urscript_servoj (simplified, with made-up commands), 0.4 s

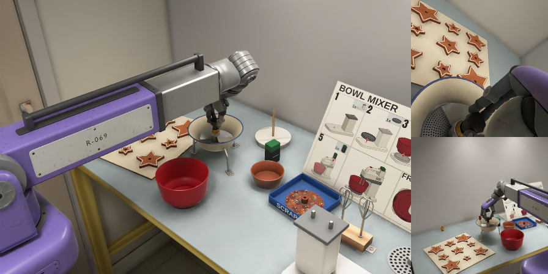R joints 7 89 141 37 -87 -87, 676 40 990, 0 0 -100, 20 98 0, 19, tips 15 29 122, 24 63 123, 6 64 123, -8 31 76, -18 31 68. Torso joints 698. Base. Camera -107 -759 1683, 57 61 -56, 71 -71 -5
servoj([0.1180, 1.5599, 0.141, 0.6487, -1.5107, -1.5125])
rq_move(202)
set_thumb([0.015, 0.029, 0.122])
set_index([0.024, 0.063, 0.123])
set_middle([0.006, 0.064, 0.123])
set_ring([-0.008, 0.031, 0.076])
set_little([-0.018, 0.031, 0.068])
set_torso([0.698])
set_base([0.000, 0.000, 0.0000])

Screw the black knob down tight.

servoj([0.1018, 1.5591, 0.091, 0.5740, -1.2357, -1.1158])
rq_move(243)
set_thumb([0.017, 0.046, 0.116])
set_index([0.022, 0.054, 0.121])
set_middle([0.006, 0.055, 0.120])
set_ring([-0.008, 0.029, 0.071])
set_little([-0.016, 0.031, 0.061])
